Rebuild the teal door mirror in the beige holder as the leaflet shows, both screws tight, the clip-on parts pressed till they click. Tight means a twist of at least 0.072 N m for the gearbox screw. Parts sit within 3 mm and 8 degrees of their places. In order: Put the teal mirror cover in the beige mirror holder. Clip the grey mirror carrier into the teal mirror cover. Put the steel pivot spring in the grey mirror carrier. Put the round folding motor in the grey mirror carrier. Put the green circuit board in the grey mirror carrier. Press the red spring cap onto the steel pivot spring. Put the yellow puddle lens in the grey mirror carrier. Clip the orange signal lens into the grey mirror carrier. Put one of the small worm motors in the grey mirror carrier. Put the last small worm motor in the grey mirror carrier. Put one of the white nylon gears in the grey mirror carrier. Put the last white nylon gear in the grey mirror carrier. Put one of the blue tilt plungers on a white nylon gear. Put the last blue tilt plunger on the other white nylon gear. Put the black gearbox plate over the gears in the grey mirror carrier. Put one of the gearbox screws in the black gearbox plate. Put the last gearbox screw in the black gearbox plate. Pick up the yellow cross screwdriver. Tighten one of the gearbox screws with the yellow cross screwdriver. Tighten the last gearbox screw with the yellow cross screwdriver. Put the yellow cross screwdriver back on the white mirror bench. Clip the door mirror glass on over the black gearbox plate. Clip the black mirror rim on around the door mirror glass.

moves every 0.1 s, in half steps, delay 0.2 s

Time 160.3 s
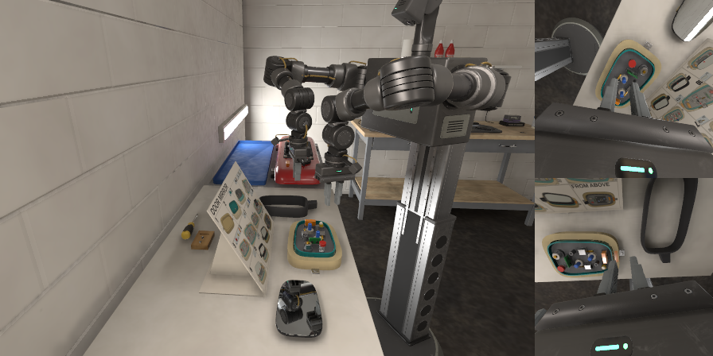C520 R525605530500600500490500600023e507509582 L547605474500600500404500474023e570510424

B529501523
R493504493 L493504495 B543501535
B552502540
B556502543
B553502542
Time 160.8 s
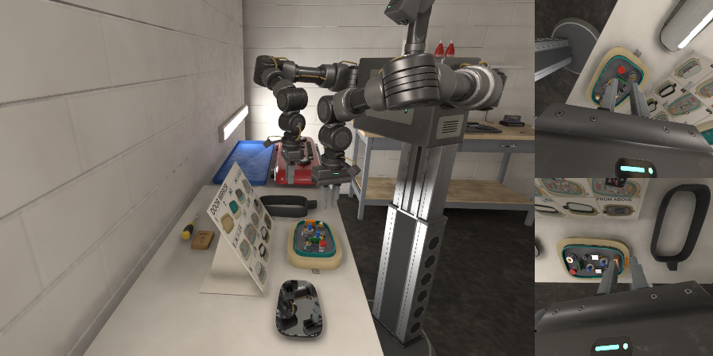C520 R515604517500600500483500599023e495509570 L541604464499600499406499467023e568510416

B545502535
B532501525
B517501512
R506496509
hold
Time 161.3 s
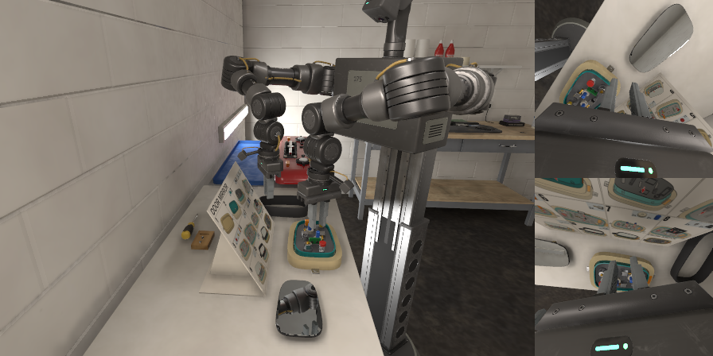C520 R497605490500600501471499596023e471509539 L530605440500600500410500455023e563510397

L503496507
hold
hold
hold
hold
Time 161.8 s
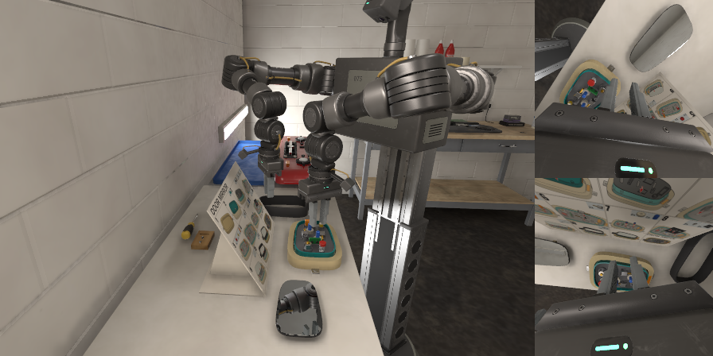C520 R498604491500600500471500596023e470509538 L531604441500600500410500455023e563510396

hold
hold
R500506500e500506500 L500506500e500506500
R498522498e500522500 L500522498e500522500
R500540498e500540500 L500540498e500540500
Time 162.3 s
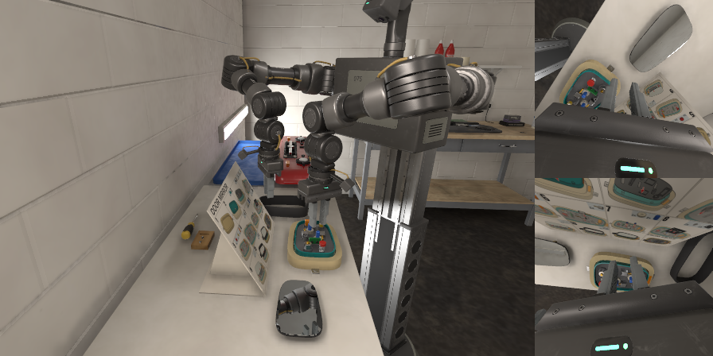C520 R498605491500600500471500596023e470509538 L531604441500600500410500455023e563510396

R500552500e500550500 L500552500e500552500
R500552502e500552500 L500554502e500552500
R500546502e500548500 L500546502e500548500
R500530500e500534500 L500530500e502532498
hold
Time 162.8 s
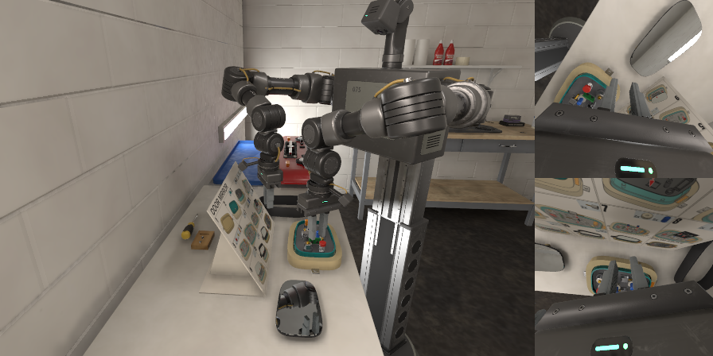C520 R498615491500600500471500596023e470518538 L531615441500600500411500455023e563520396

hold
R502500500
hold
hold
R510506522500510500519
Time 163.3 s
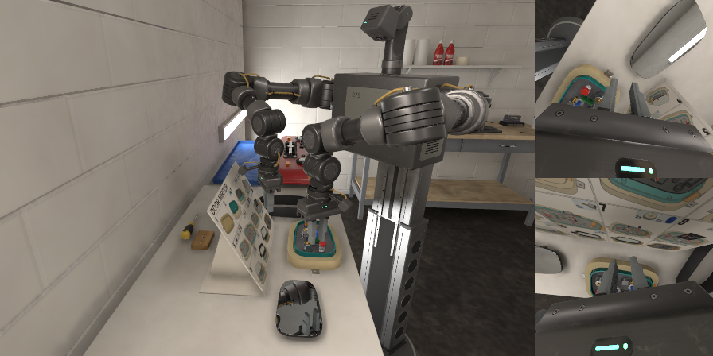C520 R498618491500600500471500596023e470522538 L531618441500600500411500455023e563523396

R524510547500524500500
R540518583500542500500
R547522608500556500500
R550528627500568500500e480530561
R543528632500578500500e482528564 Le500498500
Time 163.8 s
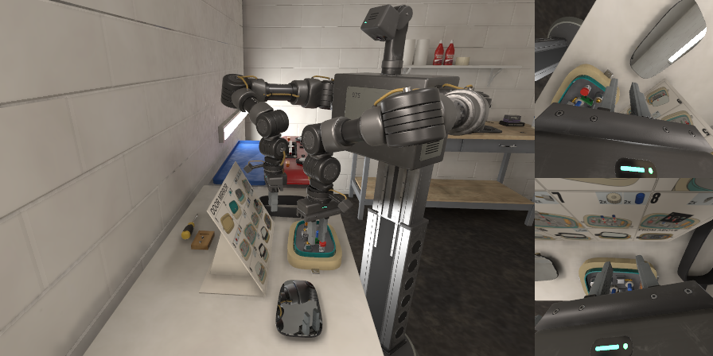C520 R503620501500600500490500599042e468525542 L531618441500600500410500455023e563524396

R530528636500590500500e481530578
R514528635500598498500e485530603
R488528630500606498500e487526638
R465528624500612498500e499522669 L500500502
R431530609502616500500
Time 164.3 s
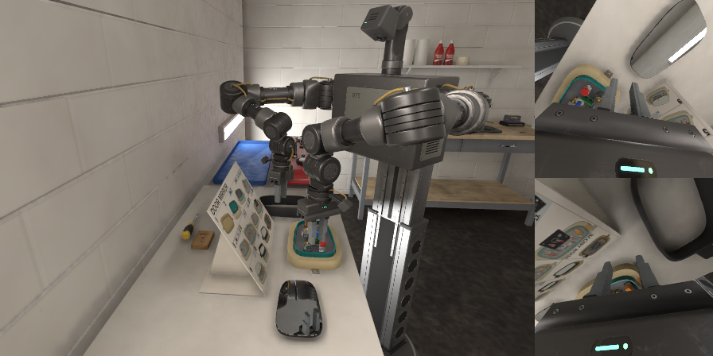C520 R510627533500600499557501582042e464532560 L531618441500600500410500455023e563523396

R406528588502614500500
R384528564500606500500
R370528543500598500500
R363530525500588500500
R361532513500580500500e508500522
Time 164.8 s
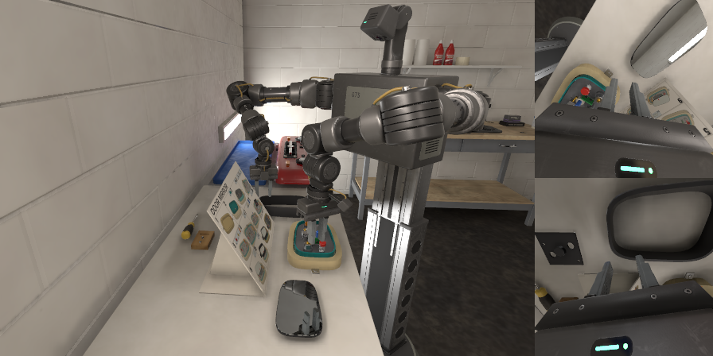C520 R490634555500600500600500504042e468535601 L531618441500600500410500455023e563523396

R365538501500570502500
R377544495500558502500
R410548493500542502500
R444544496500524502500
R476528496500510502500
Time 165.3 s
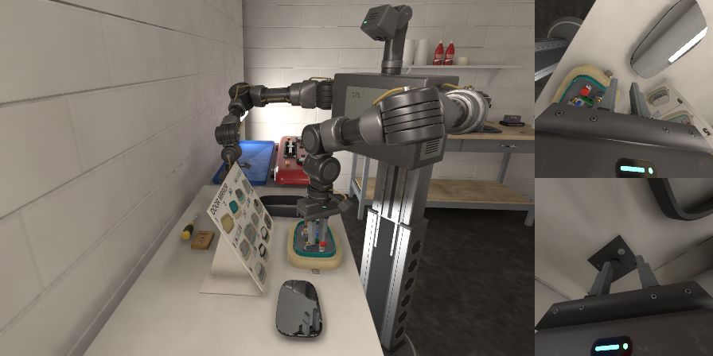C520 R459643557501600500585499447042e470537606 L531618441500600500411500455023e563523396

R493512497
hold
hold
hold
hold
